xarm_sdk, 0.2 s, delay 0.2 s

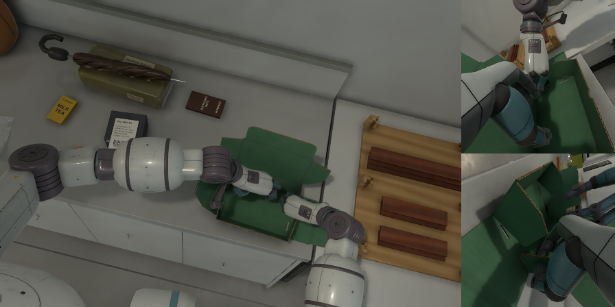R 513 -534 39, 62 -12 -78, 19 98 0, 0, tips 24 45 132, 28 64 133, 9 57 79. L 491 -385 108, 12 -7 -99, -6 99 -8, 65, tips 22 -16 153, 30 -102 155, 6 -101 155. Base. Camera 32 -229 1342, 43 -5 -90, 7 -99 9
right.set_servo_cartesian([513.4, -534.0, 38.6, -179.7, 39.1, 169.5])
right.set_gripper_position(0)
right.move_thumb(23.7, 45.2, 131.9)
right.move_index(28.2, 64.1, 133.4)
right.move_middle(8.6, 57.1, 78.5)
left.set_servo_cartesian([491.3, -385.3, 108.5, -175.5, 6.3, -175.9])
left.set_gripper_position(466)
left.move_thumb(21.6, -15.6, 153.4)
left.move_index(30.0, -101.7, 154.8)
left.move_middle(5.9, -100.9, 154.9)
base.move(0.0, 0.0, 0.0)

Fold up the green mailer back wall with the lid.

right.set_servo_cartesian([514.6, -536.0, 29.0, -179.7, 38.6, 169.3])
right.move_thumb(27.5, 64.6, 121.4)
right.move_index(31.9, 48.4, 123.0)
right.move_middle(8.6, 56.1, 78.6)
left.set_servo_cartesian([392.2, -371.0, 110.6, -169.3, 2.5, -161.0])
left.set_gripper_position(367)
left.move_thumb(21.4, -22.4, 153.3)
left.move_index(30.0, -93.4, 154.8)
left.move_middle(5.9, -93.5, 154.8)
base.move(0.1, -0.1, 0.0)
